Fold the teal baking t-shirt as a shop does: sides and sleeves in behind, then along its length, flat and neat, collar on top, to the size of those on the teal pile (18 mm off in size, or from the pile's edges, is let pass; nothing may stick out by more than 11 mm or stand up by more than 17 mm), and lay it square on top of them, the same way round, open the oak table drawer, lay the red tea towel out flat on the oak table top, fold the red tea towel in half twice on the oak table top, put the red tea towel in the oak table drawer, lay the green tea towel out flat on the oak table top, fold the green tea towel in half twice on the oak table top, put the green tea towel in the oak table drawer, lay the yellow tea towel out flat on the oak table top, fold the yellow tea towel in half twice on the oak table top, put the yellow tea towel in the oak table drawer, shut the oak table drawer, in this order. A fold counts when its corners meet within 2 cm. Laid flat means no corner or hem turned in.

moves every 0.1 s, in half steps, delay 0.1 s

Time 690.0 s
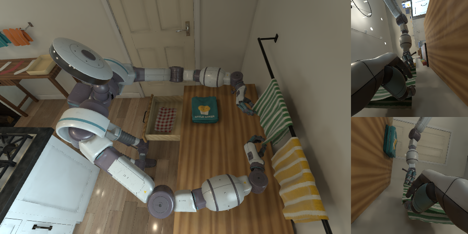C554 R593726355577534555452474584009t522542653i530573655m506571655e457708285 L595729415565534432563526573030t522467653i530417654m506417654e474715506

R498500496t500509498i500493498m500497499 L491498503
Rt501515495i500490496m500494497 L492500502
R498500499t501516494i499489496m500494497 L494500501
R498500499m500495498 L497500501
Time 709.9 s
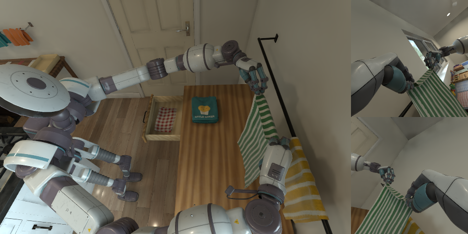C554 R568643313542561567533421551000t521551651i530566653m506565652e433661250 L573645379530561426476579556000t521452654i530438655m506439655e451665462

R548512495501508498500 L548512495501492498500
R539510494500508500500 L541510495
R534508496498506499500 L534510498500494500500
R528508497498504499500 L527508498500494500500
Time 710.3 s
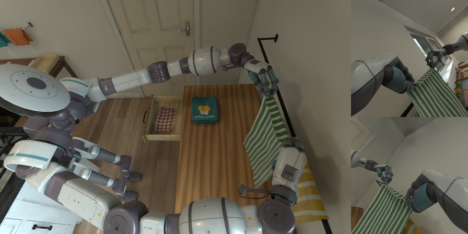C554 R579646312546560566535420549000t521551651i530566653m506565652e439659262 L583648379533560428475580555000t521452654i530438655m506439655e455662449

R524506499500504500500 L523506501
R517504499500504500500 L519506500501496498500
R514504497 L514504497
R511504498 L511504498
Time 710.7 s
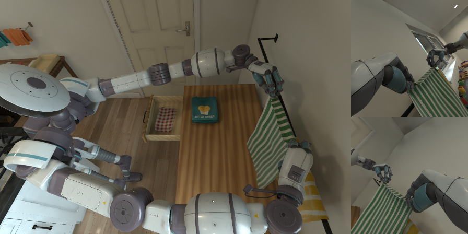C554 R584648312547560565536420548000t521551651i530566653m506565652e443656272 L589650379535560428473580554000t521452654i530438655m506439655e457658441

R510500499498502499500 L509500501500498500500
hold
L502502501
hold
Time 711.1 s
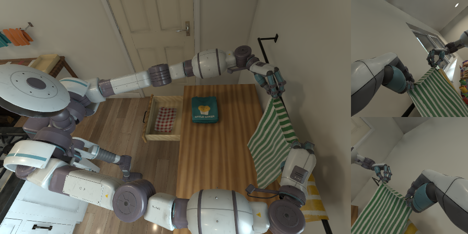C554 R586648311548560564536420548000t521551651i530566653m506565652e445654278 L590651378536560428473580553000t521452654i530438655m506439655e458657437

hold
hold
hold
R500502500 L502500501
